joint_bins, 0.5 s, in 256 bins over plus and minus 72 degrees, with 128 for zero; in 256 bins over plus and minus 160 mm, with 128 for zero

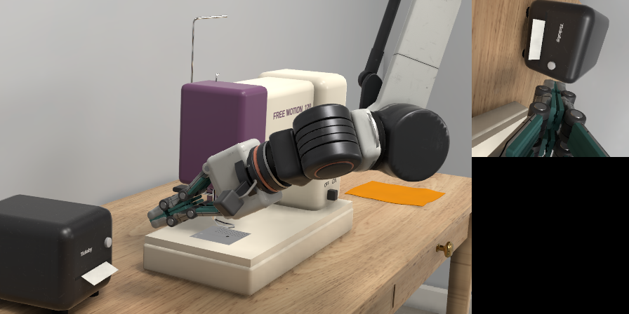R joints -6 38 163 -53 55 157, 661 -102 135, 63 -60 -49, 37 -33 87, 0. Torso joints 55. Camera 857 902 433, -27 -94 -21, -96 27 4

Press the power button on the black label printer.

128 126 127 128 128 128 0 99
